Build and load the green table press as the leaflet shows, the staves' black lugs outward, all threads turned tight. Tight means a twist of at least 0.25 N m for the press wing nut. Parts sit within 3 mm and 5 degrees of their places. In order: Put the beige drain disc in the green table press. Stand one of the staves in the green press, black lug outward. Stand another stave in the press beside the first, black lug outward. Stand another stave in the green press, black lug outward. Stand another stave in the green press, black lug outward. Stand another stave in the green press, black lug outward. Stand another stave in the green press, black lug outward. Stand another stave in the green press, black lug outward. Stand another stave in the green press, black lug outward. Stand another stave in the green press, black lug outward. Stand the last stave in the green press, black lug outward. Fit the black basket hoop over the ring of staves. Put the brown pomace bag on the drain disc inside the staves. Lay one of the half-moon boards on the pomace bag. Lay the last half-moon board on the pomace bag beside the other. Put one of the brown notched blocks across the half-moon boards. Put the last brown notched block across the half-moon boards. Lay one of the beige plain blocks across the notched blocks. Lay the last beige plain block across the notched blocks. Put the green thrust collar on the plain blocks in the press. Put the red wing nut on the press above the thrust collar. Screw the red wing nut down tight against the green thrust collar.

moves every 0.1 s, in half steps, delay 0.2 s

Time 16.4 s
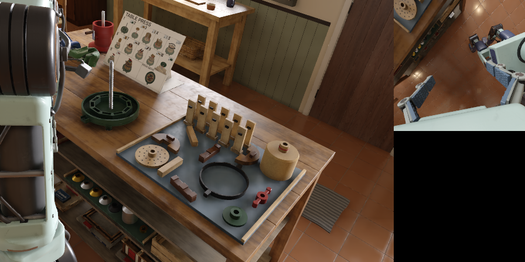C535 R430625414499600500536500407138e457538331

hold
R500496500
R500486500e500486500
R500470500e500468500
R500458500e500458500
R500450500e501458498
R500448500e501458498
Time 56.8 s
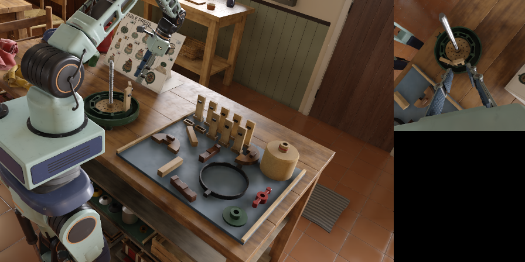C535 R464657568460591490475500597041e467549503

hold
R509500495500510500513
R526502486500528500500e504480482
R548504476501548498500
R563504467501562498500
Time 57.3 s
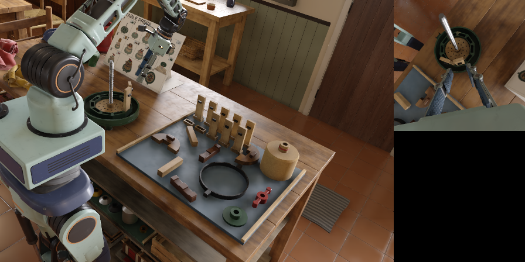C535 R466657567459591492480500598042e467549502

R572504463500570500500
R574504463500572500500
R573506465500572500500
R574506463499572497500
R575504462499572497500
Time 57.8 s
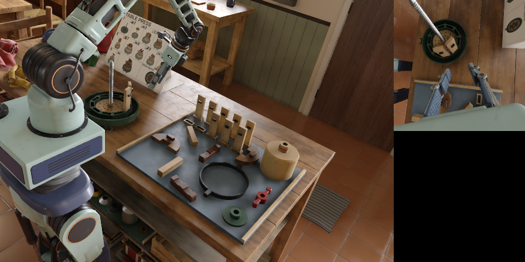C535 R486659557464591519547500588054e472538488

R575504462498574499500
R574504463500572500500e496482476
R576506464498572499500
R576506464498572499500
R576506464498572499500
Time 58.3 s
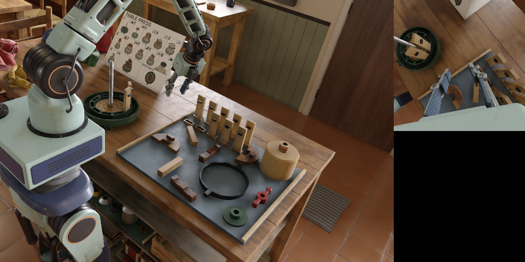C535 R505660548482592536590501544054e473533481

R577504462498572499500
R575504462498572499500
R576506460498572499500
R577506462498572499500
R569506465497566501500
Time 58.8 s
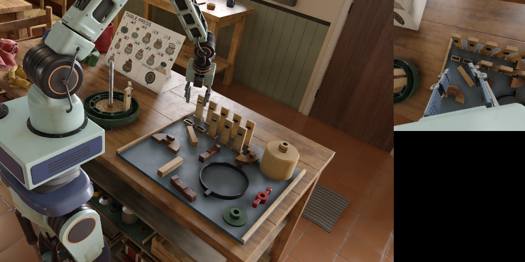C535 R526661538508592538598501478054e471530479

R552504473497552501500
R534502483498532499500
R514500493499514497500
hold
hold
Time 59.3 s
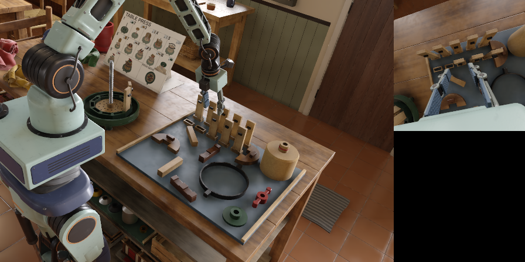C535 R540662531523593529577501436054e468532485

hold
hold
R507526508
R515548516499498502500e527538528
R518554519e527540528
R510540516e522530514
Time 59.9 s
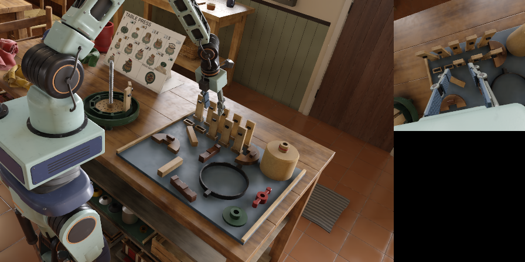C535 R540664531524593529577500436054e469534486

R504520506e514514504
R503504503501500498500e504502500
Re501498498
R500500500500500500460
R498500499500500500460
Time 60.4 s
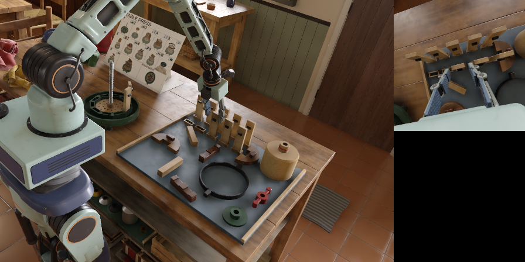C535 R543673534523593529577500437054e474541490

R500500500500500500460
R500500500500500500460
R501500498500500500464
hold
R500500500
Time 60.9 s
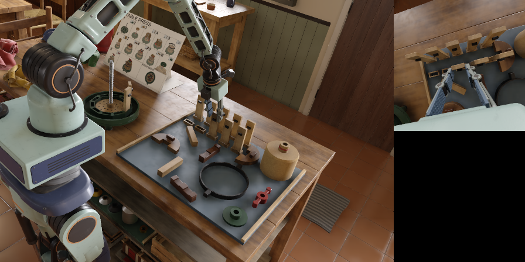C535 R543673534523593529577500437035e474541490

hold
hold
R500470500
R497440501500492500500
R490430508500468500500
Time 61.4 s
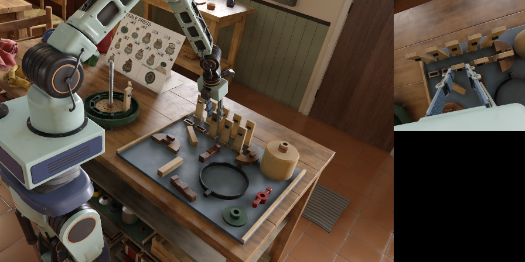C535 R543672534523593529577500437035e474541490

R480444519500444500500
R467462538500430500500
R451474554500426500500
R437484570500424500500
R429490578502424501500e508518517
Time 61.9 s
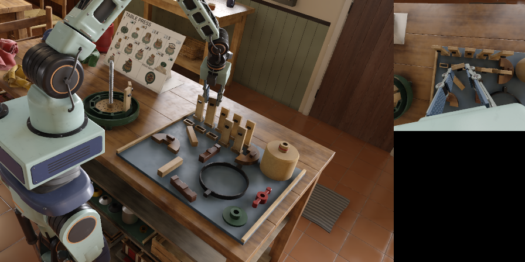C535 R537658540509593536597500474035e472534483

R425496582502426501500
R422496583502428501500
R419498586502426501500
R421498587502424501500
R424498584502426501500
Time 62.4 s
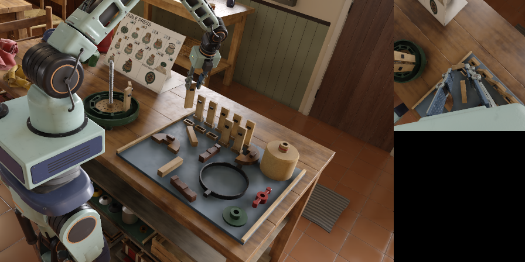C535 R517656562483593534590500543035e474539488

R423496581502428501500
R420496573502428501500
R420498565502428501500
R420496549502428501500
R418496535502426501500
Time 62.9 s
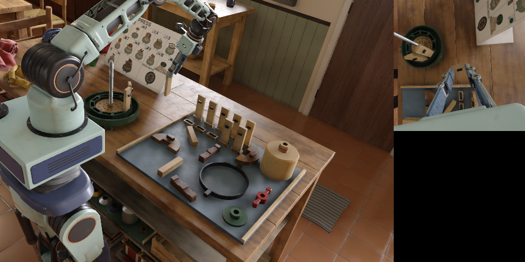C535 R493655584464592513534500594035e474560505

R417494517502428501500
R415494503499428502500
R414492487499426502500
R411494473499426502500e443484520
R410492461499426502500
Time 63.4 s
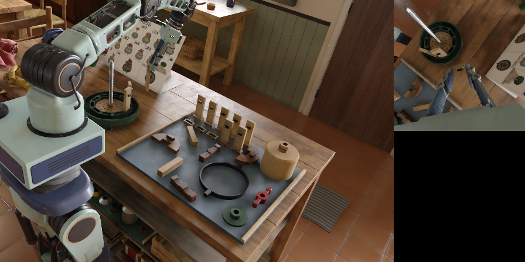C535 R470654588463592487466500594035e464572516

R416498457498432499500
R443522470500452500500
R470544484499474502500
R489536495499490502500
hold
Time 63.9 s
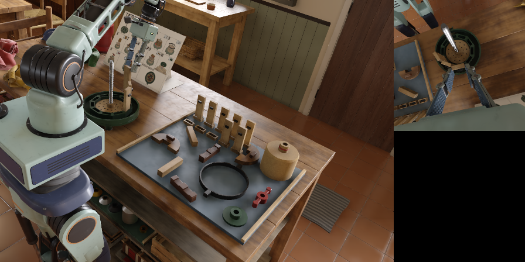C535 R452657579475592470424500565035e452565518

R500500500500500500500
hold
hold
R498502499
R499506497499498502500
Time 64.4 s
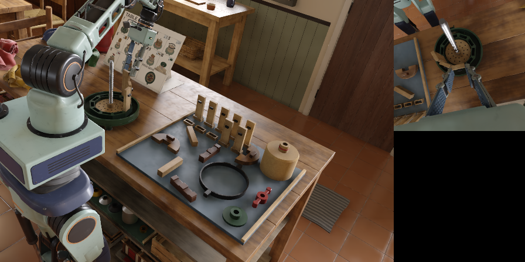C535 R452659579475592470423500564035e452566519

R499510497
R500512500
R500514500
R500514500
R500510500
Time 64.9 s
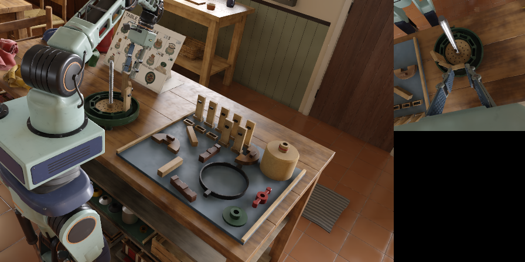C535 R452661579474592469422499563035e452567519

hold
hold
hold
R500508500
R500518500
R500522500
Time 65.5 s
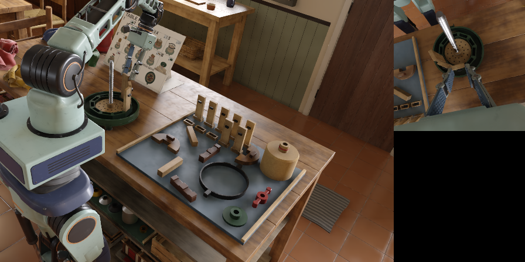C535 R452664579474592469422499563035e452569520

R500520500
R500512500
hold
hold
R500504500500500500510
R500504500500500500506
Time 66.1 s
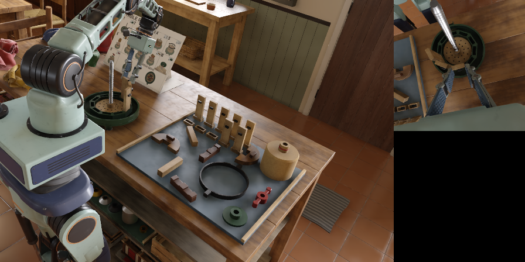C535 R451667579474591469422499563035e453571520

hold
hold
R505486504
R510468511
R512456517
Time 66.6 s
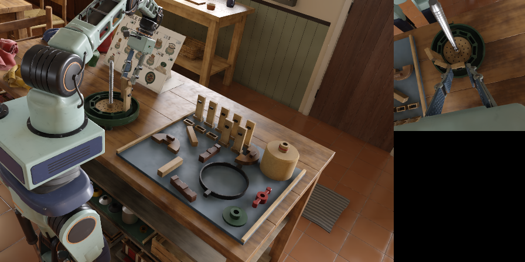C535 R451668579474591469422499563041e453571520

R512452517
R508466510
R505484504
hold
hold
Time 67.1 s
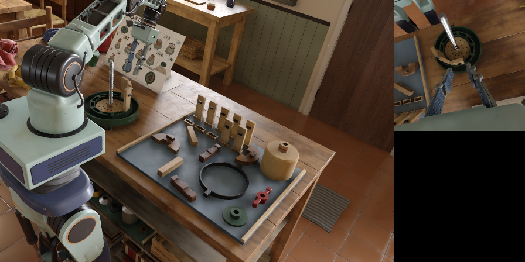C535 R454658582474592469422499563041e453572521

hold
R516502490500518500513
R537502477501536498500
R559502463501552498500
R566502456503562499500
